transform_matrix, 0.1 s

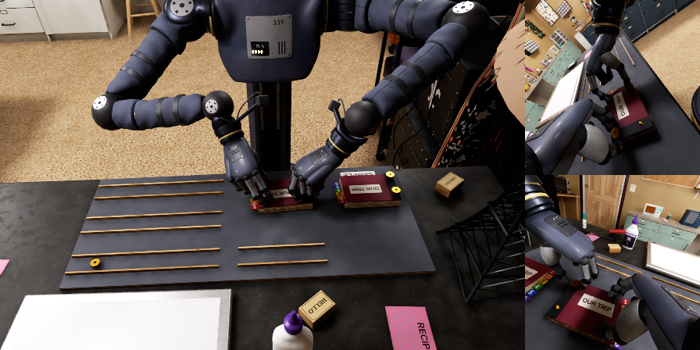R 485 -27 813, 1 42 -91, 100 5 3, 47, tips 15 16 124, 24 78 125, 6 78 125, -10 40 66, -21 39 59. L 507 75 814, 1 1 -100, -24 97 1, 22, tips 15 -28 124, 23 -65 125, 6 -66 125, -10 -41 65, -21 -39 59. Base. Camera 1180 -25 1491, -74 -1 -68, 2 100 -4
right matrix: -0.055 0.998 0.010 0.485 0.905 0.046 0.424 -0.027 0.423 0.032 -0.906 0.813; gripper: 0.047; thumb: 0.015 0.016 0.124; index: 0.024 0.078 0.125; middle: 0.006 0.078 0.125; ring: -0.010 0.040 0.066; little: -0.021 0.039 0.059
left matrix: -0.972 -0.236 0.005 0.507 -0.235 0.972 0.008 0.075 -0.007 0.007 -1.000 0.814; gripper: 0.022; thumb: 0.015 -0.028 0.124; index: 0.023 -0.065 0.125; middle: 0.006 -0.066 0.125; ring: -0.010 -0.041 0.065; little: -0.021 -0.039 0.059
base: 0.000 0.000 0.000

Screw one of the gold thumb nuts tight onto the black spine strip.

right matrix: -0.041 0.999 -0.016 0.484 0.907 0.044 0.419 -0.028 0.419 0.003 -0.908 0.802; gripper: 0.049; thumb: 0.015 0.017 0.124; middle: 0.005 0.081 0.128
left matrix: -0.896 -0.443 0.002 0.507 -0.443 0.896 0.008 0.074 -0.005 0.006 -1.000 0.813; middle: 0.006 -0.065 0.125; ring: -0.010 -0.040 0.066
